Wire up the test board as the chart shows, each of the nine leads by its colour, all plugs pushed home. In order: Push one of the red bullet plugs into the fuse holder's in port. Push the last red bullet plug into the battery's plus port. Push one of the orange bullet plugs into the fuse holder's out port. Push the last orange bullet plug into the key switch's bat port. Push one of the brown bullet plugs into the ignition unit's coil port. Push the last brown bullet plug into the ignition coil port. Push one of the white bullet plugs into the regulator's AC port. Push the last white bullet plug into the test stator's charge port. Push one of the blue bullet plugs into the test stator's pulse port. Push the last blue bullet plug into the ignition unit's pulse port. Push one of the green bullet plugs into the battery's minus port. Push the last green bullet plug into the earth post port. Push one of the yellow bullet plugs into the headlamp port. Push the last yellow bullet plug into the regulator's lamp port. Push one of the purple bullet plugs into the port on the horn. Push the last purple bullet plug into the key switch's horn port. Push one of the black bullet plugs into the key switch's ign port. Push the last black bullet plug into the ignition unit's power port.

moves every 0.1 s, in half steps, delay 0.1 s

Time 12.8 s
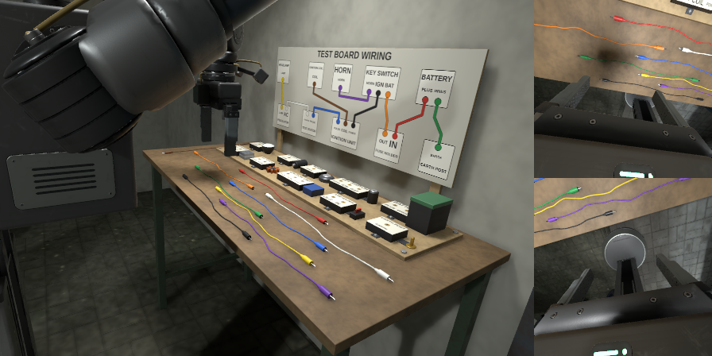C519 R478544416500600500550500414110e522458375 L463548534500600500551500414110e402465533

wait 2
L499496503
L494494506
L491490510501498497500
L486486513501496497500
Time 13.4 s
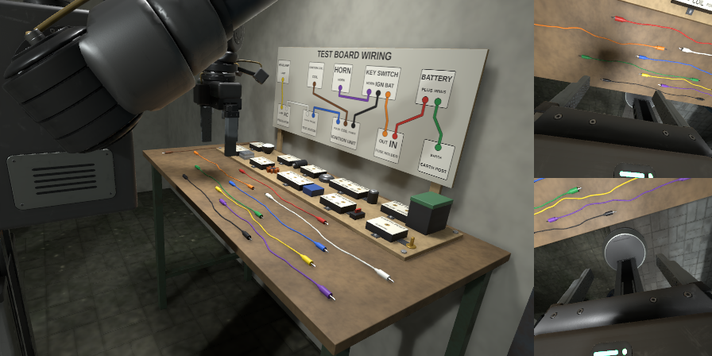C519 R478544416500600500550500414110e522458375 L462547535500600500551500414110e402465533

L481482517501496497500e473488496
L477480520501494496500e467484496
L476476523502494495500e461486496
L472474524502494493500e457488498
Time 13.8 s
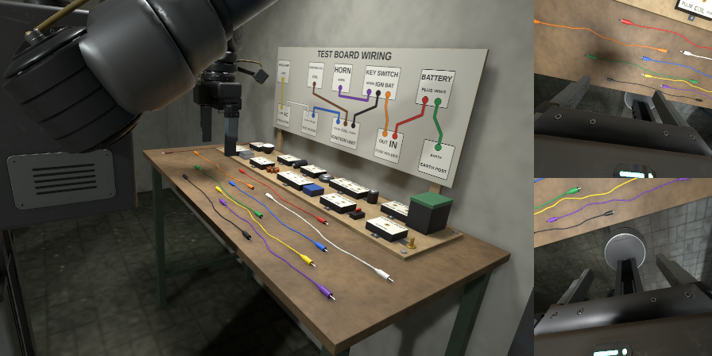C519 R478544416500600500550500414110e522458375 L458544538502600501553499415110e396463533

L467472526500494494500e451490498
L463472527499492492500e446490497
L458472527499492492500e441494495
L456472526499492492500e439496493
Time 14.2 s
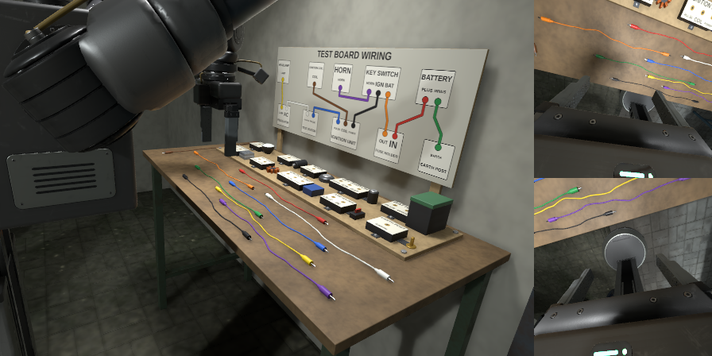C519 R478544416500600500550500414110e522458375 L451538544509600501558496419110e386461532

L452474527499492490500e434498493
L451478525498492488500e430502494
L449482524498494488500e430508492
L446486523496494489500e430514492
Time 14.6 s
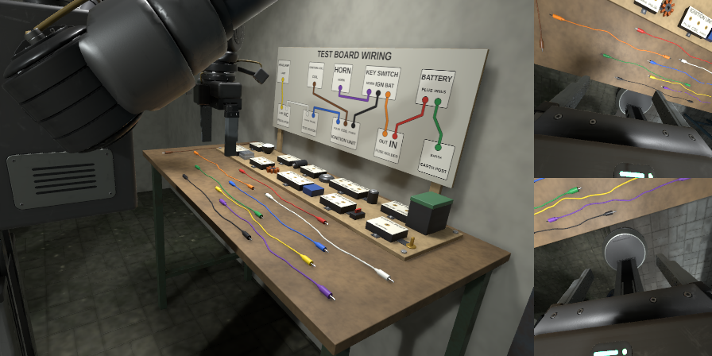C519 R478544416500600500550500414110e522458375 L441532549517599501562490422110e371460531

L446492521496494489500e432518492
L449498517498496488500e432522492
L452504514497498486500e434530493
L456508509495498487500e437536494
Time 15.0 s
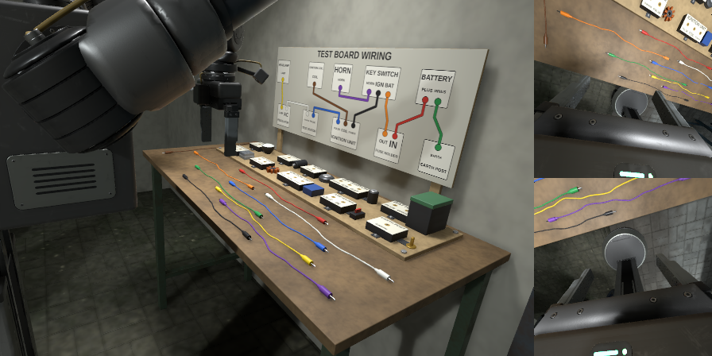C519 R478544416500600500550500414110e522458375 L429531553526597499563482424110e356465529

L463514504493500486500e444542496
L470518500493502486500e446548497
L479522494492506484500e453550499
L488526489492508484500e458556502
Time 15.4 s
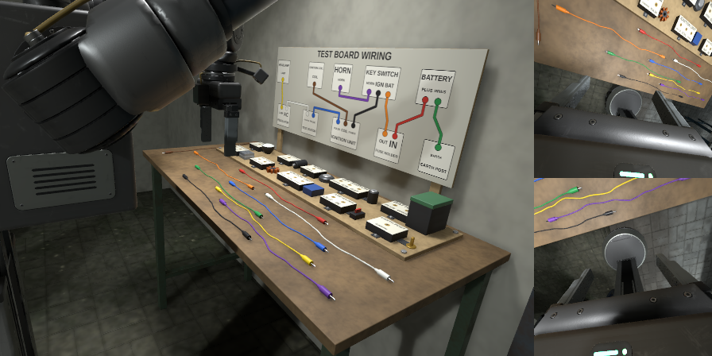C519 R477544416500600500550500414110e522458375 L422534554537593494560472425110e343474528

L495528487492510484500e468558505
L503532484495510485500e475560507
L511532482495512485500e482560508
L518532479497516486500e491560511
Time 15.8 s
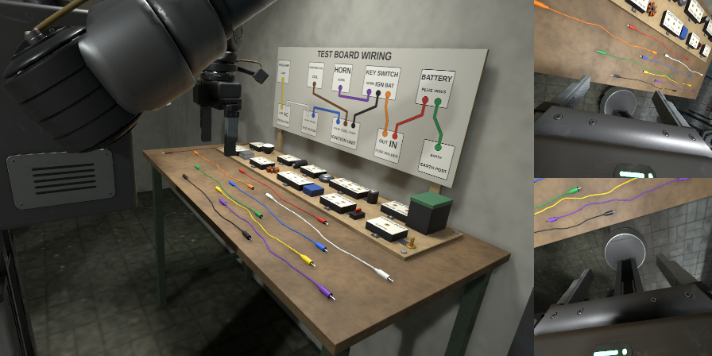C519 R477544416500600500550500414110e522458375 L422541551547587487550461423110e336486528

L525530475497518486500e503558514
L533528472499520485500e507556514
L538524470499522485500e514550516
L542520469502524487500e519544519
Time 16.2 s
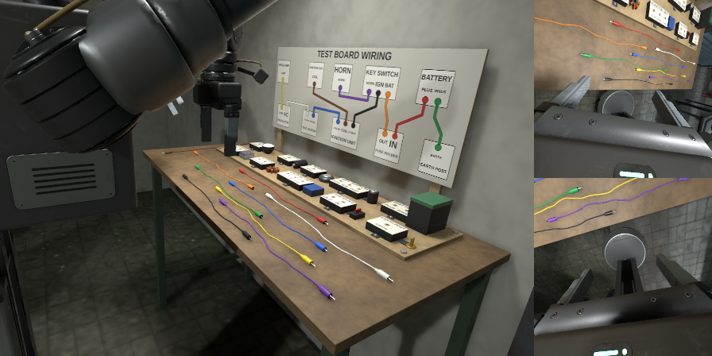C519 R478544416500600500550500414110e522458375 L428547546554581479534456417110e335498531

L547516465504524488500e524540521
L549510464504524488500e532532521
L549506464504526488500e534526520
L550502462507528489500e539520521
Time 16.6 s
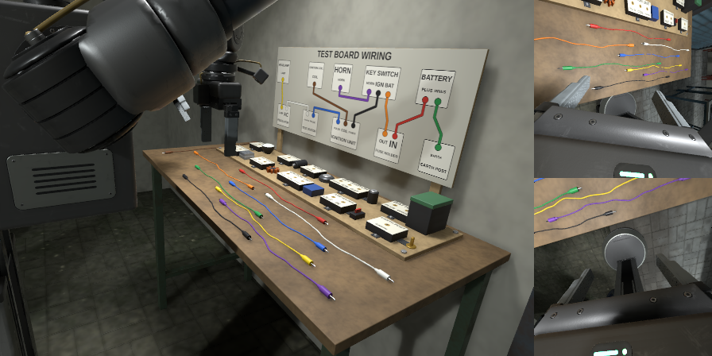C519 R478544416500600500550500414110e522458375 L438550539557577471515456412110e341507535

L548498462509526490500e540516518
L545494464512526492500e539508516
Re500500500 L542492467512526492500e539496516
L540488467512524492500e538492512
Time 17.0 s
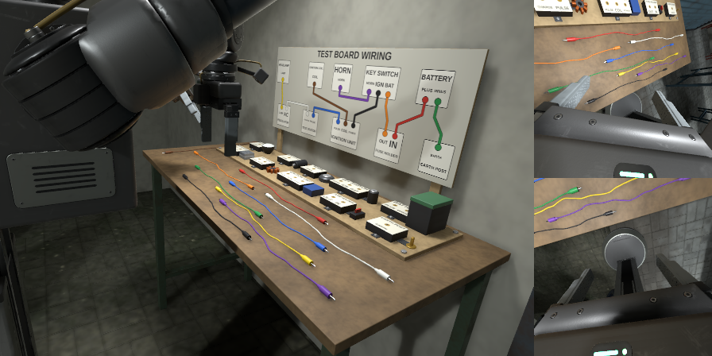C519 R478544416500600500550500414110e522458375 L448550531555576465494462408110e349510539

L536486471514524493500e538486512
L533486472515522495500e537482510
L530486475515522495500e536476507
L525486479516520497500e532478508
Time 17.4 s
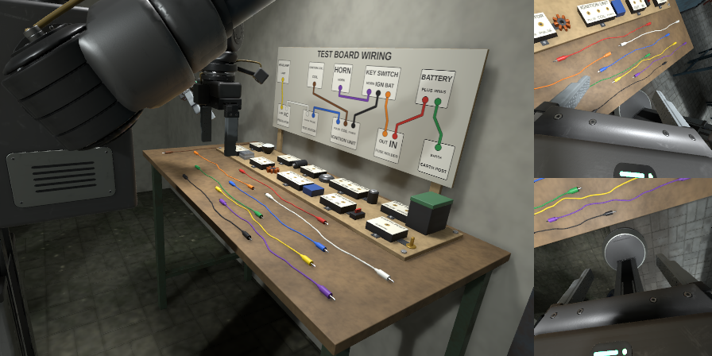C519 R478545416500600500550500414110e522458375 L455547525553577464476472407110e357507542

L521484482516518497500e529472505
L518484483514516497500e524468502
L514484487514516497500e522468501
L511486490514514497500e517474501
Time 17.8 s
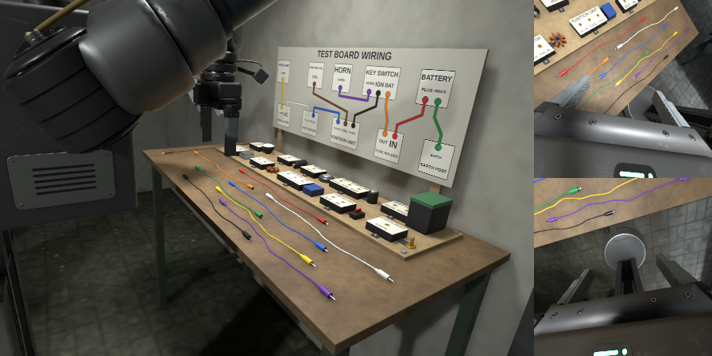C519 R478544416500600500550500414110e522458375 L460544522550580466464483408110e363502543

L510488492515512499500e517474501
L508488493513510500500e516472499
L505488496511510501500e510474499
L503488497510508499500e509480497
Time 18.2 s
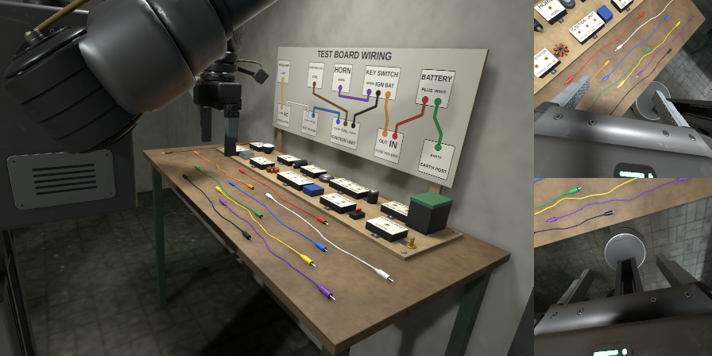C519 R478544416500600500550500414110e522458375 L462541520547583469456492411110e367496543

L503490497510506499500e508482497
L501492497508506499500e506484498
L502494499506504500500e506486498
L502496499504502501500
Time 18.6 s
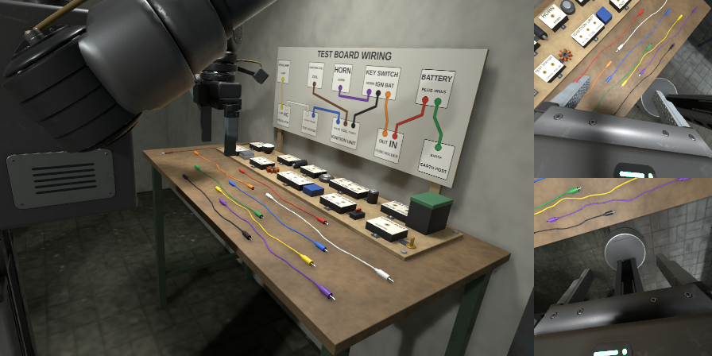C519 R478544416500600500550500414110e522458375 L462539520547584472452498413110e369492543

hold
L500498500502502499500
hold
L500500500500500500500
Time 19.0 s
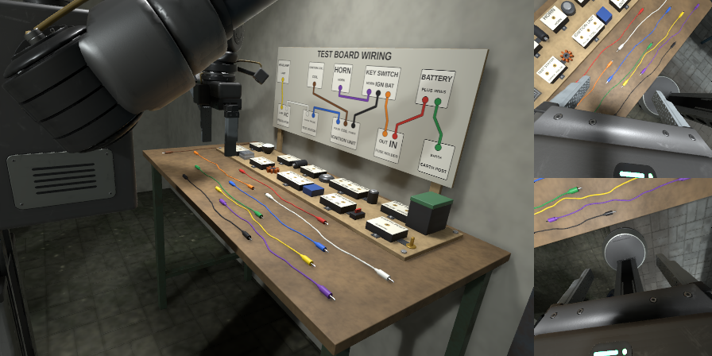C519 R478544416500600500550500414110e522458375 L462539520546585474450500413110e369491543

L500500500
hold
B500500501
B500500505
B500500512
B500500520
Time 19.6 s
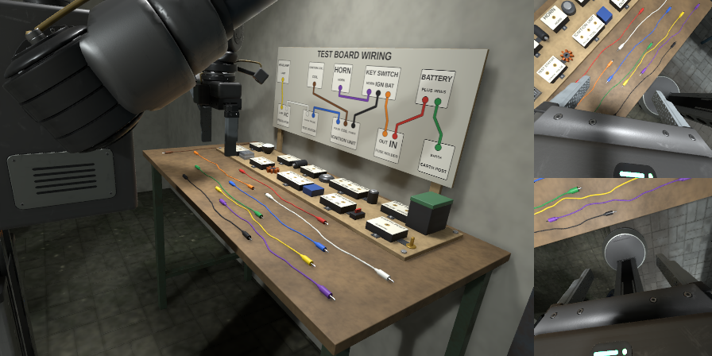C519 R478544416500600500551500414110e522458375 L462539520546585474451500413110e368491543

B500500526
L496500501 B500500533
B500500540
B500500545
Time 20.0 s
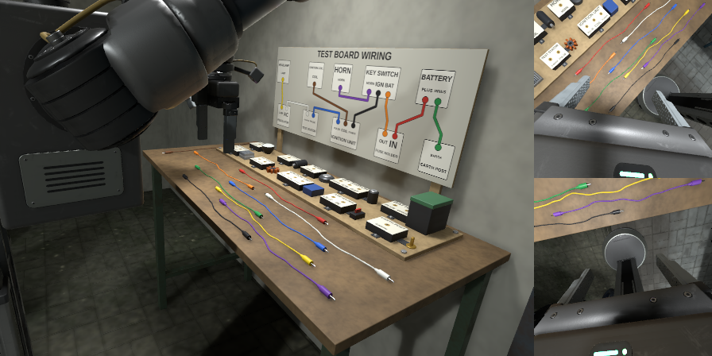C519 R476544421500600500556500417110e522458385 L453539523548585477456500410110e357491539

B500500551
R498500501 B500500556
B500500563
B500500566
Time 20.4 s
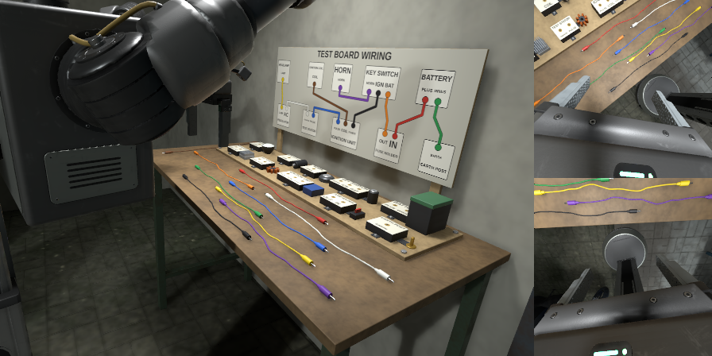C519 R469544432500600500569500428110e521458403 L430539530551585485472500404110e334491530

B500500570
L497498499 B500500574
B500500577
B500500580
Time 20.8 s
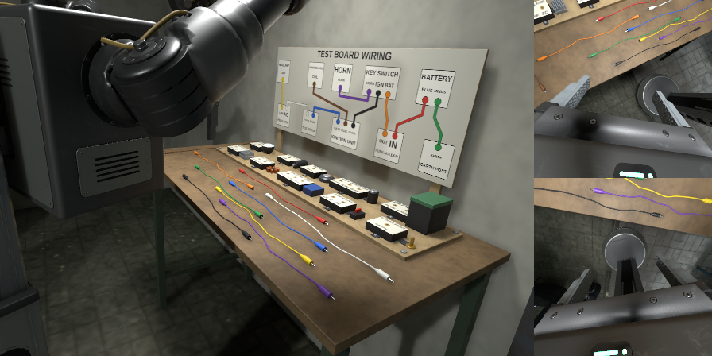C519 R458544445500600500583500444110e515458427 L399539532553585496493500400110e305491512

B500500582
B500500582
B500500585
B500500584
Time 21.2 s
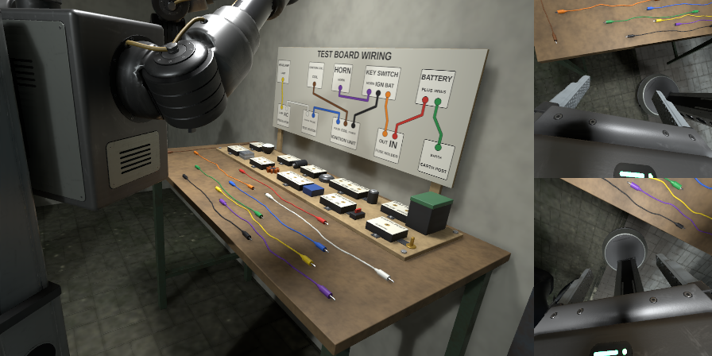C519 R444544455500600500593500463110e502458453 L367539528553585507514500401110e277491484

B500500584
B500500582
B500500581
L502500499 B500500580
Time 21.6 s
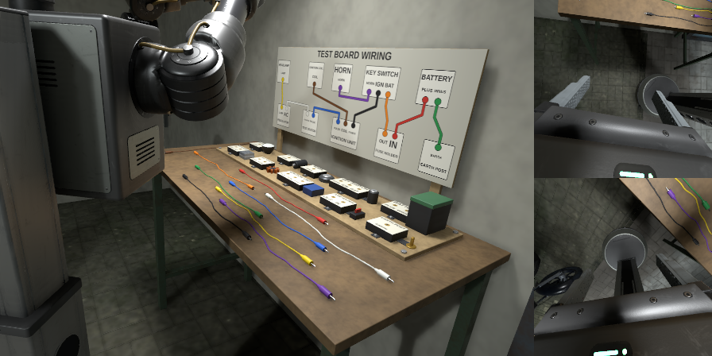C519 R423544464500600500600500491110e482458476 L329539512548585522542500409110e257491449

B500500576
B500500573
B500500568
B500500564
